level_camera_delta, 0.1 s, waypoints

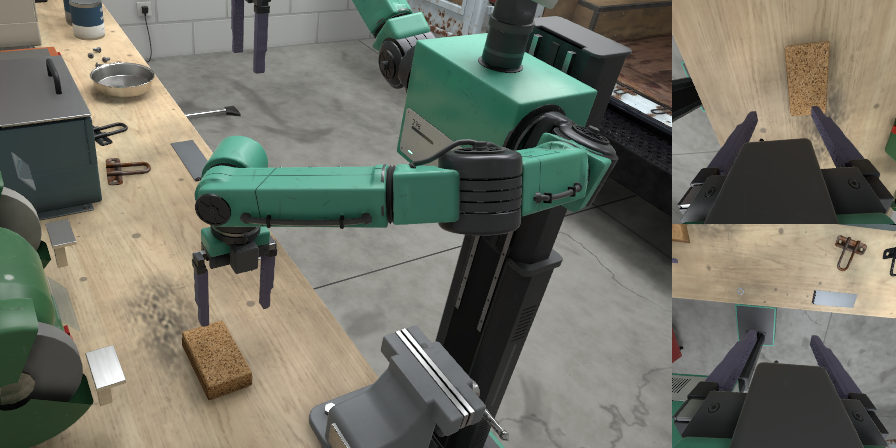R -105 398 1013, 0 100 0, -49 0 87, 80. L -78 630 655, 0 100 0, -88 0 -48, 80. Camera 696, 6 58 81, 99 -10 0

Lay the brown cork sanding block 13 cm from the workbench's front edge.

R501500499500500500500 L484501458500500500500
